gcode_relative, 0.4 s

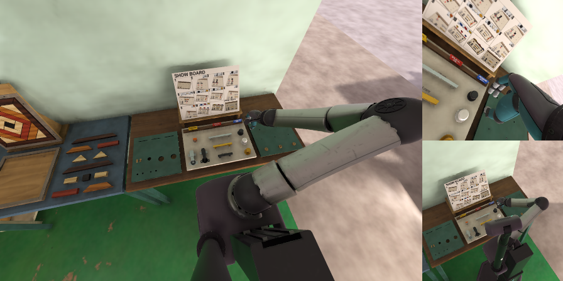R 462 -189 1049, 2 -1 -100, 100 0 2, 31, tips 15 24 124, 24 70 125, 6 69 125, -10 41 66, -21 39 59. Base. Head -12 60. Camera 6 138 1752, 49 -10 -87, -20 -98 0

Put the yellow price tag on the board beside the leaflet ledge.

G91 G1 X-32.4 Y-80.3 Z0.2 A0.3 B1.1 C0.1 S31.4
